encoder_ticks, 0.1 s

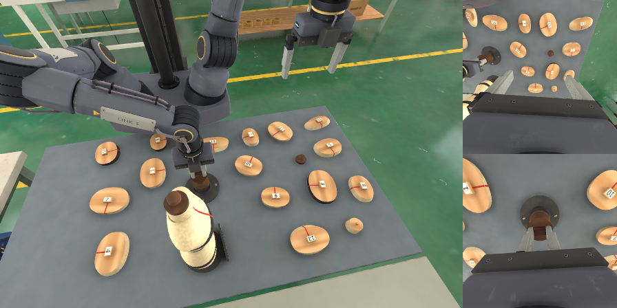R joints -10 66 41 95 -63 64 82, 402 82 108, 1 0 -100, -1 100 0, 25. L joints 15 -5 -2 94 -19 85 -16, 330 398 388, 0 0 -100, 0 100 0, 110. Torso joints 588. Base. Camera 761 137 691, -58 9 -81, 17 99 -2
1929,2795,2515,3124,1327,2777,2982,25,2218,1988,2023,3120,1828,3018,1860,110,588,0,0,2048

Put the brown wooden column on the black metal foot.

1929,2798,2513,3125,1325,2773,2984,0,2218,1988,2023,3120,1828,3018,1860,110,588,0,0,2048
